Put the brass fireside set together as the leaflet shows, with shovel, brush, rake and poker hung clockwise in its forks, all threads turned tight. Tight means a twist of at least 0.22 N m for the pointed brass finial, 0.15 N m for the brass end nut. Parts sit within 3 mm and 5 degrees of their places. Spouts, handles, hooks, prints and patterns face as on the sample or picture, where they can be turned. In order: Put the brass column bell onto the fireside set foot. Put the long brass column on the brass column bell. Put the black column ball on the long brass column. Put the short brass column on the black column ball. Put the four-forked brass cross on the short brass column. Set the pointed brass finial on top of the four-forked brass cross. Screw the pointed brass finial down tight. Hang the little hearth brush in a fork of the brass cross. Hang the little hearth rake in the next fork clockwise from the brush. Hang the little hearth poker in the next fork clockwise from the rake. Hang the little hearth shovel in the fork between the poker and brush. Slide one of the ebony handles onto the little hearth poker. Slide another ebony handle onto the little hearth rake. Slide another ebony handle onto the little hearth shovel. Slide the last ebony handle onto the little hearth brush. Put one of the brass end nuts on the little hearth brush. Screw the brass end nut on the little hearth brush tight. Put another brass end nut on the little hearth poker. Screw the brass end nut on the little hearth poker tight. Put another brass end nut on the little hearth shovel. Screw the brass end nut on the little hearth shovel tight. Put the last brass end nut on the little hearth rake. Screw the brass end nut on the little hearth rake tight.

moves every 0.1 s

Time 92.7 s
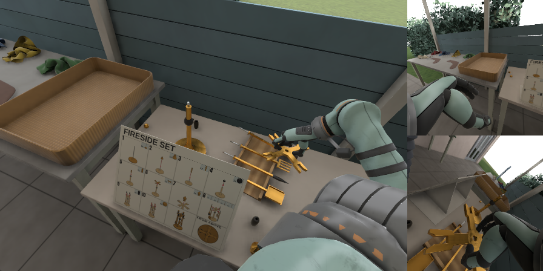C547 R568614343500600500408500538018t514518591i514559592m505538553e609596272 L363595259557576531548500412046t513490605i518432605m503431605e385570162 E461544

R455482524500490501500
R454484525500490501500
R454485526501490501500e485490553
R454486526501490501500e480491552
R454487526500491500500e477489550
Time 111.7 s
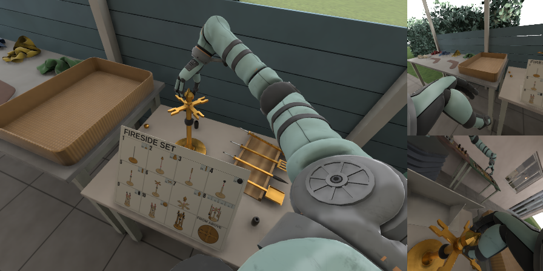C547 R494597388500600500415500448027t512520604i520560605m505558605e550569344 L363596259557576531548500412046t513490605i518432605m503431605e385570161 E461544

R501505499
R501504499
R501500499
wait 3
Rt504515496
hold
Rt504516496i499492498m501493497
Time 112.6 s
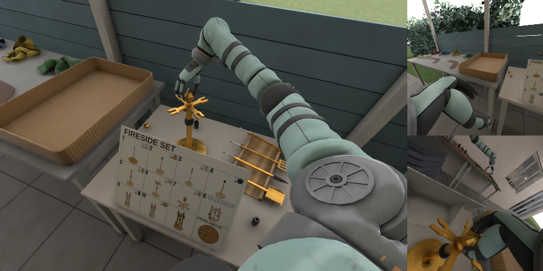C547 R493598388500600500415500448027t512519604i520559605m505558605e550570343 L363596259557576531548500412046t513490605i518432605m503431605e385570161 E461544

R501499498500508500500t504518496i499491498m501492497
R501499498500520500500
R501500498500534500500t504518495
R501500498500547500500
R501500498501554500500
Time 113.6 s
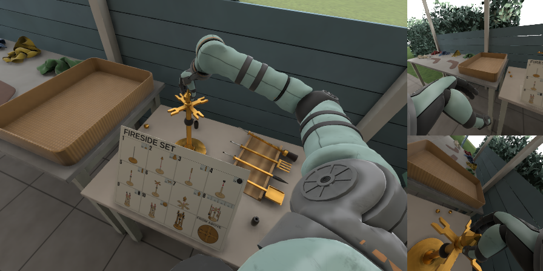C547 R493598388500600499453501588026t512519604i520559605m506558605e571571338 L363596259557576531548500412046t513490605i518432605m503431605e385570162 E461544

R499500500501547500500t501508498i499497499m500497499
R499500500501536500500t501500500i500501500m500501500
R499500500501522500500t500499500i500502500
R500500500t501499500i500502500m500502500
R501500499500494500500t502499500i500503500m500503500
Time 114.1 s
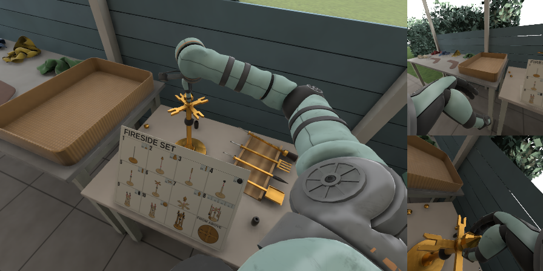C547 R493598389500600500495500600032t511516604i520561605m506560605e564570341 L363596259557576531548500412046t513490605i518432605m503431605e385570162 E461544

R501501499500482500500t502498500i500504500m500504500
R501501499500467500500t502495500i500506500m500506500
R502501498500454500500t501496500m500505500
R502500498500448500500e517505492
R502500499500447501500
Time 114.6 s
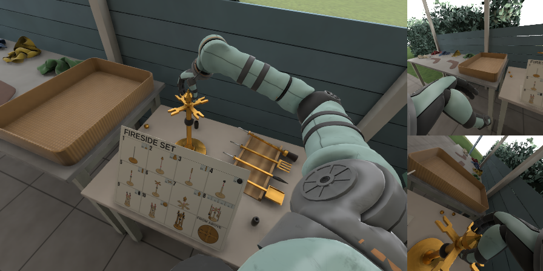C547 R493598388501600500428501569042t513512604i520567605m506566605e572571338 L363596259557576531548500412046t513490605i518432605m503431605e385570162 E461544

R501501500500446501500m500501500
R501501500500446500500t500502500i500499500m500499500e482507505
R501500500500446500500t500506500i500496500m500495500
R501500499500447500500
R500500499501454500500t500505500i500496500m500496500
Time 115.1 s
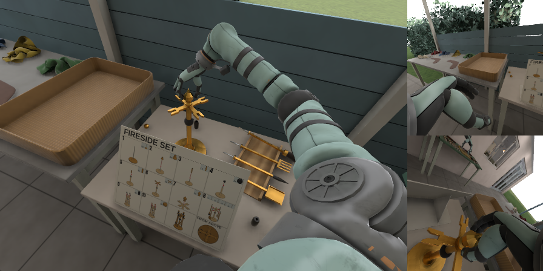C547 R494598388500600500401500486035t513516604i520564605m506563605e562573341 L363596259557576531548500412046t513490605i518432605m503431605e385570161 E461544

R500500499501465500500t500504500i500496500m500496500
R500500498500480500500t500504500i500496500m500500501
R501500499500493500500t500504500i500496500m500501500
Rt500499500i500496501
Rt500502499i500500501m500498499
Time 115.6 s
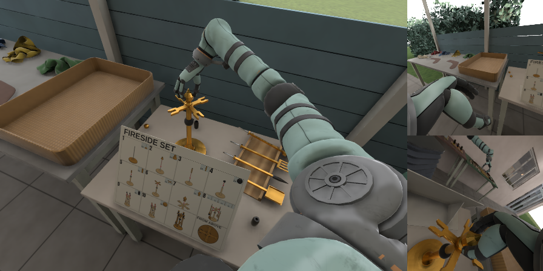C547 R493598388499600500412500453031t513518605i520560606m506562605e553570344 L363596259557576531548500412046t513490605i518432605m503431605e385570161 E461544

Rt500509498i499497499m500494499
R500501500500508499500t501517496i499493498m499491498
R500501500500520499500t501519495i499491497m499491497
R500501500500534500500t501519495m499491498
R501501500501546500500t501519495
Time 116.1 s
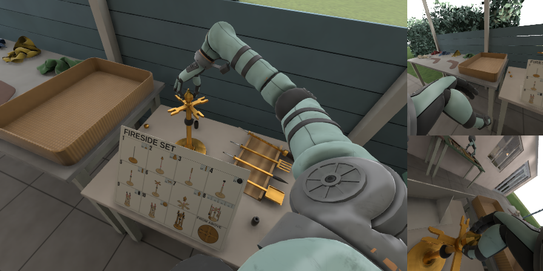C547 R493598388501600500402501480027t514520604i520559605m505559605e560572342 L363596259557576531548500412046t513490605i518432605m503431605e385570162 E461544

R501501500501552500500e536504489
R501501500500553501500m500491497
R500501500500553501500
R500502500500553500500e508490499
R501502500501554500500
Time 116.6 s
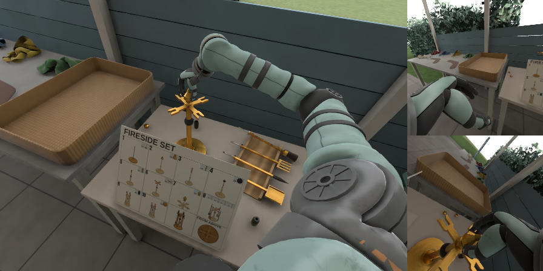C547 R493598388501600500438501578026t513520604i520559605m505559605e573570338 L363596259557576531548500412046t513490605i518432605m503431605e385570162 E461544

R501501500501554501500t501517495m500492497
R501501500501546501500t500508498i500497499m500496499
R501501501500535501500t500499500i500501500m499500500
R501501501500521500500t500499500m500501500
Rt500499500i500502500m500502500
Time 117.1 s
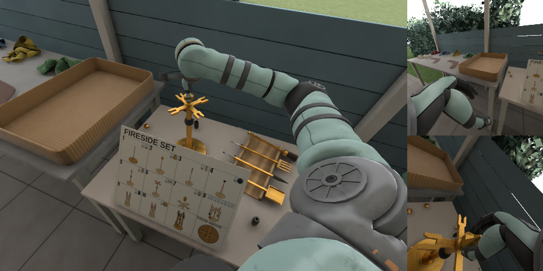C547 R493598388501600500497500600030t513517605i520560605m505560605e565567342 L363596259557576531548500412046t513490605i518432605m503431605e385570162 E461544

R501501499500494500500t501499500i500503500m500503500
R501501499500482500500t501497500i500504500m500504500
R501501499499469500500t500494500i500505500m500505500
R501501499499458501500i500504500m500504500
R501500500500452501500t499497500i500503501m500503500e517506492
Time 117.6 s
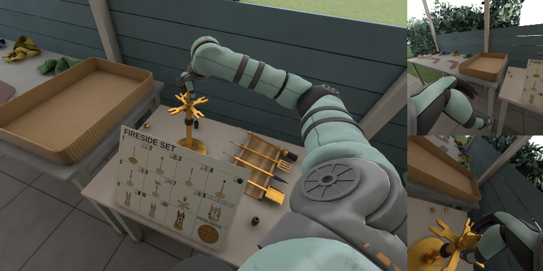C547 R493598388501600499455501590041t513512605i520565605m505566605e571568339 L363596259557576531548500412046t513490605i518432605m503431605e385570162 E461544

R501500500500450501500
R501501500500450501500
R501501500500451500500
R500500500500451500500e477507507
R500500500500450500500t500502500i500498500m500499500
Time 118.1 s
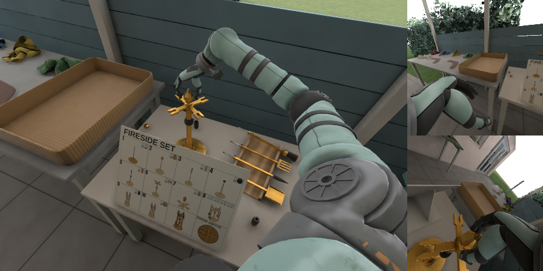C547 R493598388501600500400501508043t513511605i520567606m505567605e568572339 L363596259557576531548500412046t513490605i518432605m503431605e385570162 E461544

R500501499500450500500t500506500i500494500m500495500
R500500499500451500500
R500500498500458500500t500505500i500493500m500495500
R501500499500468500500t500504500i500493500m500495500
R501500499501481499500t500504500i500493500m500495500
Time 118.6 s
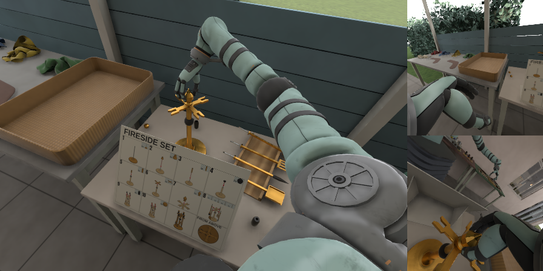C547 R493598388500600500420499440031t513517605i521560606m505561605e548567345 L363596259557576531548500412046t513490605i518432605m503431605e385569161 E461544

R501500499501493499500t500499500i499498499m500495500
Rt500502500i499496499m500499500
Rt500510498i499492498m500497499
Rt501517496i499489498m500494498
R502501500500508500500t501521494i499487496m500491496
R503501500500518500500
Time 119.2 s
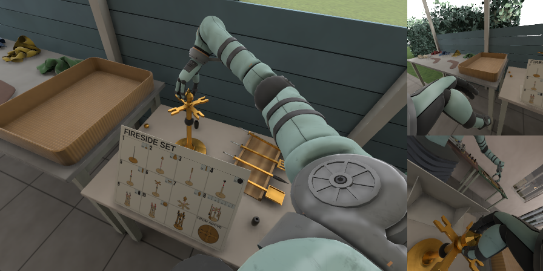C547 R493598388500600500423501436027t513518605i521558606m505558605e547567345 L363596259557576531548500412046t513490605i518432605m503431605e385569161 E461544

R503501500500531500500i498486497m499491497
R503500500500543500500t503519495i497486497m499490497
R503501500500548500500t504519495
R502501500500549501500e538504488
R502501500501550501500
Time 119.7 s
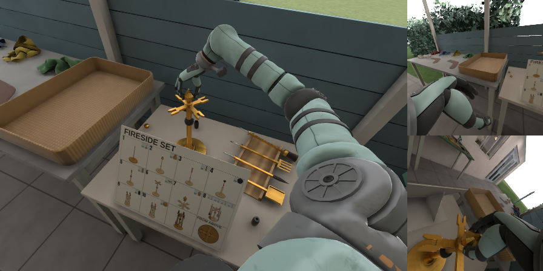C547 R494598388501600499400501501026t511519604i521558606m505559605e567571340 L363596259557576531548500412046t513490605i518432605m503431605e385569162 E461544

R502501500501551500500
R502501500500550500500e514490497
R502501499500550501500
R501501499501550500500
R501501500501549500500t503517495i498487496m500492497
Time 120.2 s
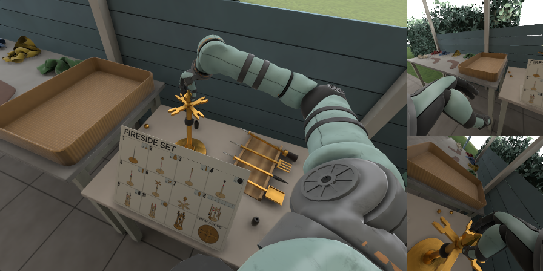C547 R494598388501600499450501586026t512519604i521558606m505558605e573567339 L363596259557576531548500412046t513490605i518432605m503431605e385570162 E461544

R502501500501542500500t501508499i499494499m500496499
R501500500501532500500t500501500i500501500m500501500
R501500500500519500500t500499500i500502500m500502500
R501501499500507500500i500503500m500503500
R501501499500494500500t501499500i499503500m500503500
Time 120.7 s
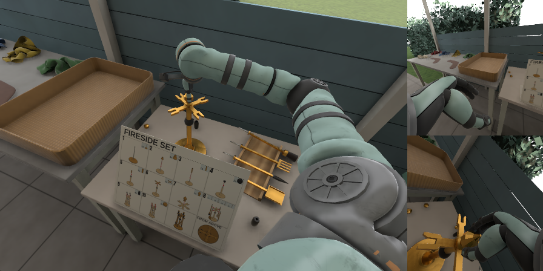C547 R494598388500600500497500600031t512516605i522560606m505560605e565566342 L363596259557576531548500412046t513490605i518432605m503431605e385570162 E461544

R501500500500483500500t501497500i499504500m500504500
R501501500500470500500t500492500i499509499m500507500
R501501499499458500500i499507499m500505500e522505491
R501500499499452501500t500498500i500504499
R501500500500451501500
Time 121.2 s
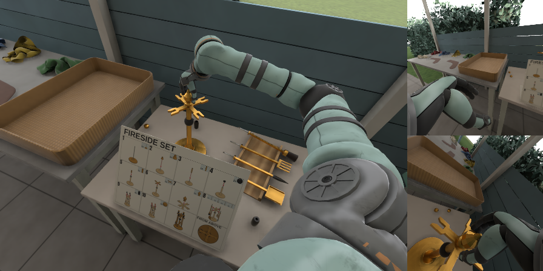C547 R494598388501600499440501580045t512510605i520568605m505567605e573567339 L363596259557576531548500412046t513490605i518432605m503431605e385570162 E461544

R501500500500451501500i500499500
R501501500500451501500
R500501500500451501500
R500500500500451501500t500502500i500499500m500499500
R500500499500451500500t500505500i500495500m500495500
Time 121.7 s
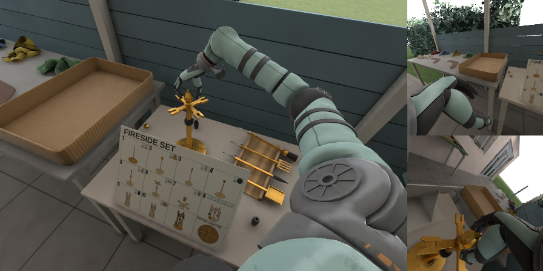C547 R494598389500600499400500500043t513511605i520567605m505567605e566570340 L363596259557576531548500412046t513490605i518432605m503431605e385570162 E461544

R500500499500451500500t500505500
R500500499501458500500t500505500i500495500m500495500
R500500499501469500500t500505500i500495500m500495500
R501500499500482499500t500505500i500495500m500495500
R502500499500493499500t500505500i499500500m500501500
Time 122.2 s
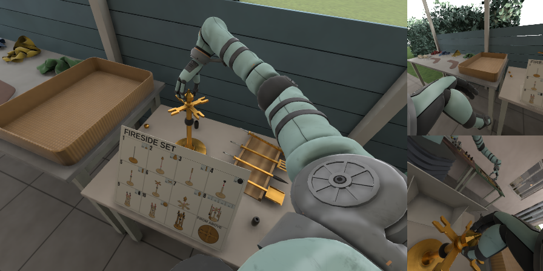C547 R494598388500600499421500438030t513518605i520561606m505560605e548566345 L363596259557576531548500412046t513490605i518432605m503431605e385570161 E461544

Rt500504499i499497499m500498499
Rt501511497i499493498m500494498
Rt501515496i499490498m500491497
R501501499501508500500t501513496
R501501498501518500500t501513496
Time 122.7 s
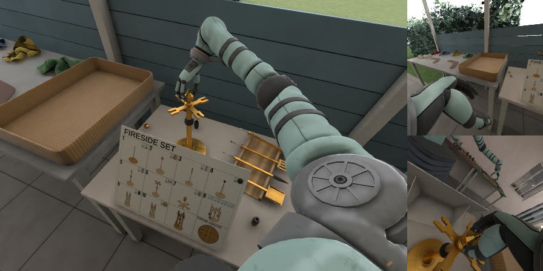C547 R494598388500600500419500441027t513520604i520560605m505560605e549566345 L363596259557576531548500412046t513490605i518432605m503431605e385570161 E461544

R502501498500530500500t501512497i499493499m500493498
R502501499500542501500t502515497m500492498e541513490
R501501500501548501500t503517496i499492498
R501501500501549500500t503518495i499491498m500491497
R501501499500549501500
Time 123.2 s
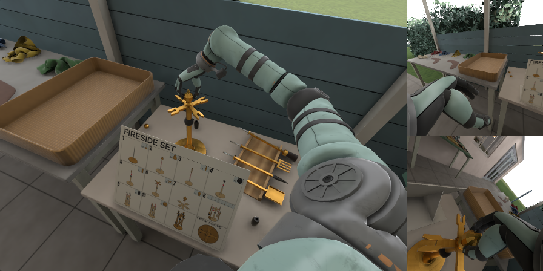C547 R493598388501600501400501503027t512520604i520560605m505560605e568570340 L363596259557576531548500412046t513490605i518432605m503431605e385570162 E461544

R501501499500550501500e523492493
R501501499500549501500
R501501499500549501500
R500501500500549500500
R500501500500549500500t503515496
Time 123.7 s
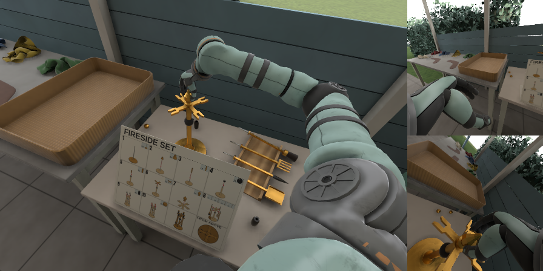C547 R494598388501600500443501582027t512520604i520560605m505559605e573565339 L363596259557576531548500412046t513490605i518432605m503431605e385570162 E461544

R501501500501542501500t501507498i499496499m500496499
R501501500501532501500t500501500i500501500m500501500
R501501500500519500500t499500500i500502500m500502500
Rt500499500i500503500m500502500
R501501499500494500500t501499500i500503500m500503500
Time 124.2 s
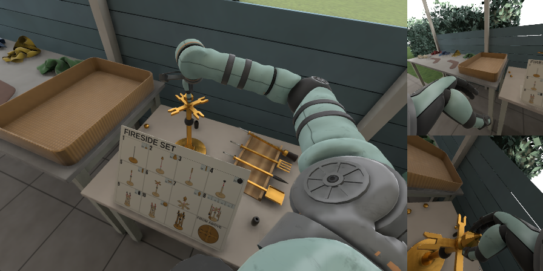C547 R494598388500600501498499600031t511517604i520561605m505560605e565565342 L363596259557576531548500412046t513490605i518432605m503431605e385570162 E461544

R500501499500482500500t501497500i500504500m500504500
R501501500499469500500t501494500i500505500m500505500
R501501500499457500500
R501500499500451501500t500497500e518505492
R501500499500450501500t500499500m500501500
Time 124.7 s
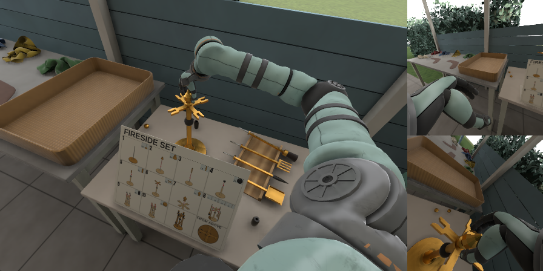C547 R493599388501600500439501579042t512512604i520567605m505566605e574566339 L363596259557576531548500412046t513490605i518432605m503431605e385570162 E461544

R501500500500450501500
R500500500500450501500
R500501500500450500500
R500500500500450500500t500502500i500499500m500499500
R501500499500450500500t500505500i500495500m500496500
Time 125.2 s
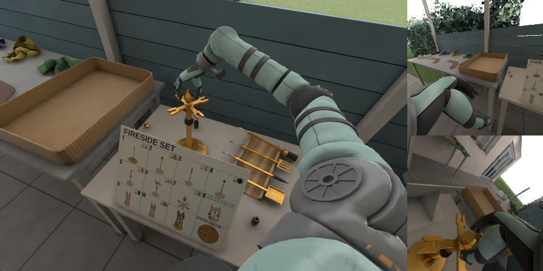C547 R494599388501600500400501507043t512512604i520567605m505567605e566569341 L363596259557576531548500412046t513490605i518432605m503431605e385570161 E461544

R501500499500450500500t500505500
R500500499501457500500t500505500i500495500m500496500
R499500499501468500500t500504500i500495500m500496500
R501500499500481499500t500504500i500495500m500496500
R502500499500493499500t500504500i500495500m500496500
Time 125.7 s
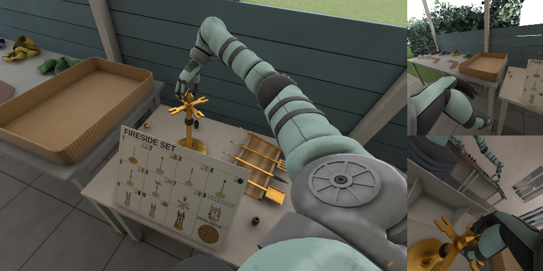C547 R494598388500600500424500435030t513518605i521560606m505561605e547565345 L363596259557576531548500412046t513490605i518432605m503431605e385569161 E461544

Rt500501500i499498500m500499500
Rt501508498i499495499m500497499
Rt501515496i499492498m500494498
R501501499500507500500t501519495i499490497m500491497
R501501499500518500500t501517495
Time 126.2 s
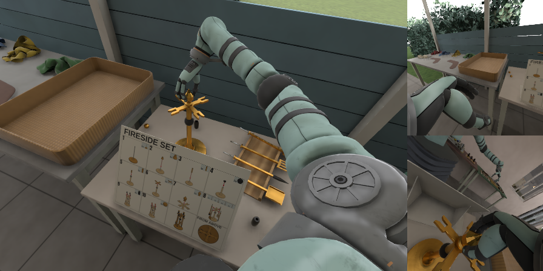C547 R494598388500600500420500440027t512520604i521559605m505560605e548565345 L363596259557576531548500412046t513490605i518432605m503431605e385569161 E461544

R501501500500531500500t502518495i498489497m500490497
R501501500501543500500
R502501500501549500500e545509488
R502501500500550501500
R501501500500550501500
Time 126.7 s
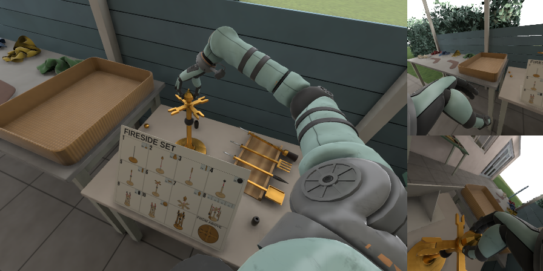C547 R494598388501600500400501509027t513520604i520559605m506559605e568569340 L363595259557576531548500412046t513490605i518432605m503431605e385570162 E461544

R501501500500550501500
R501501500501550501500
R501501500501550501500e503491500
R501501500500550501500
R501501500500550501500t501517496i499491498m499492498
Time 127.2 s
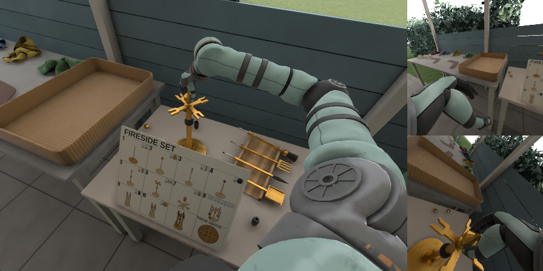C547 R493599388500600500457500591027t513519604i520558605m506559605e573564339 L363596259557576531548500412046t513490605i518432605m503431605e385570162 E461544

R501501500500543500500t500508498i500496499m500496499
R501501500501532500500t500499500i500501500m500501500
R502501500501520501500
Rt501499500i499502500m500502500
R501501500499494500500t501499500i500503500m500502500
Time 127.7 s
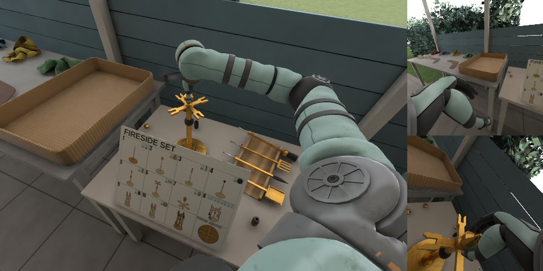C547 R494599388500600501496499600031t513517604i520560605m506561605e566564342 L363596259557576531548500412046t513490605i518432605m503431605e385570162 E461544

R500501500499482500500t500497500i500504500m500504500
R501501499500469500500t500494500i500506500m500506500
R501500499500457500500
R501500499500452500500t500497500
R501500500500450501500
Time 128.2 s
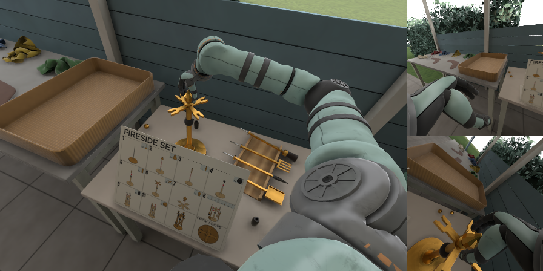C547 R494599388501600500432501574043t513511604i520566605m506567605e574564339 L363596259557576531548500412046t513490605i518432605m503431605e385570162 E461544

R501500500500450501500e499510499
R501500500500450501500
R500501500500450500500
R500500500500450500500t500502500i500499500m500499500
R500500499500450500500t500506500i500495500m500495500
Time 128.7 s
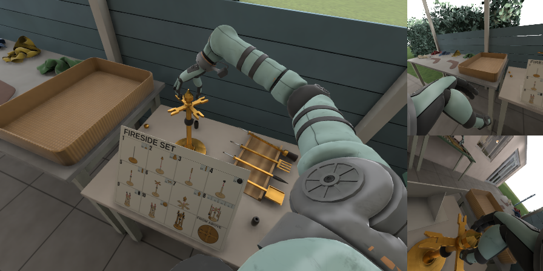C547 R494599388500600500401500488042t513512604i520566605m506566605e566569341 L363596259557576531548500412046t513490605i518432605m503431605e385570161 E461544

R500500499500451500500
R500500499500458500500t500505500i500495500m500495500
R500500499501468500500t500504500i500495500m500495500
R501500499501481499500t500504500i500495500m500495500
Rt500504500i499500500m500499500
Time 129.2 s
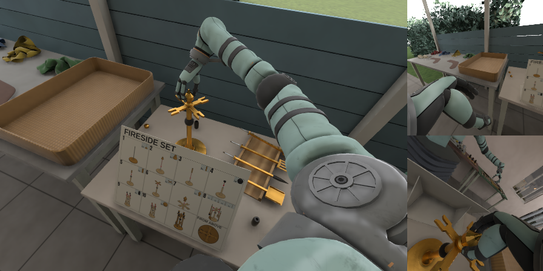C547 R494599388500600500424500435030t513518605i520560606m506560606e547565345 L363596259557576531548500412046t513490605i518432605m503431605e385570161 E461544

Rt500504499i499498499m500498499
R502501499500500500500t500511497i499494498m500495498
Rt501517495i499489498m499491497
Rt501517495m499491497
R501500499500507500500i499489498m500490497
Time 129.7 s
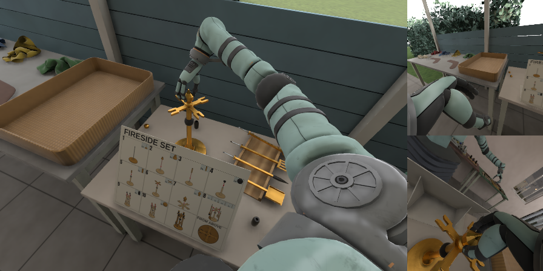C547 R494599388500600500424500436027t513520604i520560605m505559605e547565345 L363596259557576531548500412046t513490605i518432605m503431605e385570161 E461544

R501500499500518500500t501517496
R501500499500531500500
R501500499500542500500i499491498
R501500500500548500500
R501500500500550501500
